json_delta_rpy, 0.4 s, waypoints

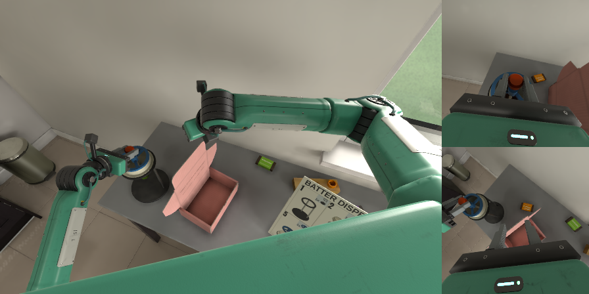R 538 -33 370, 45 21 -87, 31 -95 -8, 42. L 602 208 268, 73 -43 -53, -51 -86 -1, 31. Base. Head -12 54. Camera 122 -16 869, 58 -12 -81, -21 -98 0

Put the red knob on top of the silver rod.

{"right": {"position": {"x": 1.4, "y": 0.4, "z": -0.2}, "rotation": {"roll": 0.0, "pitch": 0.1, "yaw": 0.0}}, "left": {"position": {"x": 2.2, "y": -1.6, "z": -26.2}, "rotation": {"roll": 0.7, "pitch": 1.4, "yaw": -0.1}, "grip": 0.19}, "base": {"forward": 0.0, "left": 0.1, "turn_left": 0.0}}
